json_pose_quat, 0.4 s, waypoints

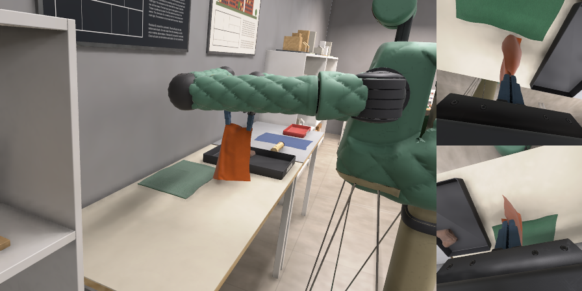R 600 -115 290, 4 1 -100, -13 99 0, 2. L 704 -103 301, -18 -2 -98, 11 -99 0, 2. Base. Camera 5 1236 618, 47 -84 -28, -86 -50 8
{"right": {"position": [0.600, -0.115, 0.290], "rotation": [0.018, -0.063, 0.998, 0.002], "gripper": 0.002}, "left": {"position": [0.704, -0.103, 0.301], "rotation": [0.005, 0.994, 0.057, -0.089], "gripper": 0.002}, "base": [0.000, 0.000, 0.000]}

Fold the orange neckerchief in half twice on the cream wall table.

{"right": {"position": [0.597, -0.110, 0.286], "gripper": 0.001}, "left": {"position": [0.701, -0.098, 0.296], "gripper": 0.000}}
